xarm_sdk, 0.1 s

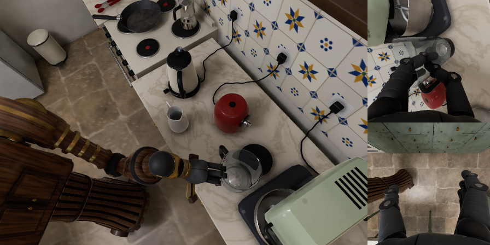R 425 -382 435, 28 33 -90, 76 -65 0, 126, tips 0 -75 145, 23 74 147, 0 74 147, -23 74 147. L 697 229 228, 70 12 -71, -70 -12 -71, 1, tips 0 -1 141, 23 9 140, 0 -19 147, -23 -13 146. Camera 702 108 968, -22 37 -91, 96 24 -13
right.set_servo_cartesian([425.2, -382.5, 435.2, 179.8, -25.7, 49.8])
right.set_gripper_position(850)
right.move_thumb(0.0, -75.3, 145.1)
right.move_index(23.0, 73.6, 146.7)
right.move_middle(0.0, 73.6, 146.7)
right.move_ring(-23.0, 73.6, 146.7)
left.set_servo_cartesian([696.5, 228.8, 228.3, -135.1, 0.0, -80.3])
left.set_gripper_position(7)
left.move_thumb(0.0, -0.6, 140.7)
left.move_index(23.0, 8.9, 140.3)
left.move_middle(0.0, -19.4, 146.9)
left.move_ring(-23.0, -12.6, 146.2)

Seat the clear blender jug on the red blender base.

right.set_servo_cartesian([424.1, -382.8, 435.4, 179.7, -25.8, 49.8])
left.set_servo_cartesian([695.7, 236.0, 237.9, -134.1, 0.3, -79.8])
left.set_gripper_position(0)
left.move_thumb(0.0, -14.8, 132.6)
left.move_index(23.0, 9.2, 140.1)
left.move_middle(0.0, -1.6, 139.8)
left.move_ring(-23.0, 1.3, 139.2)
